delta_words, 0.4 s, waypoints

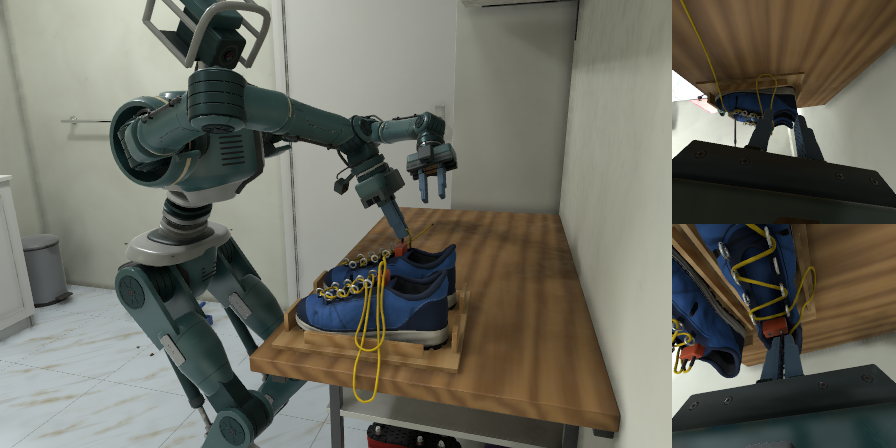R 120 284 961, 44 88 -19, 41 -1 91, 4. L 216 258 1157, -8 68 -73, 87 -31 -38, 30. Base. Camera 435, -1 27 96, 100 3 0

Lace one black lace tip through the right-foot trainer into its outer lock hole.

R left 1 down 9 away 1 tipleft 1 close 4 L right 0
